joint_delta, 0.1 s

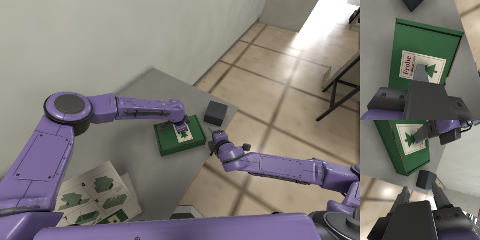R joints 43 64 100 139 -153 -85 10, 447 -171 163, 77 5 -64, 62 16 76, 60. L joints 93 8 58 79 -73 -55 12, 532 -36 92, 17 -17 -97, -96 -27 -12, 0. Torso joints 823. Base. Head -3 54. Camera 123 -4 749, 58 -3 -81, -5 -100 0

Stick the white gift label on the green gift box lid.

R500501500501501499501500 L533501487564484508559500 B500500500 E501500
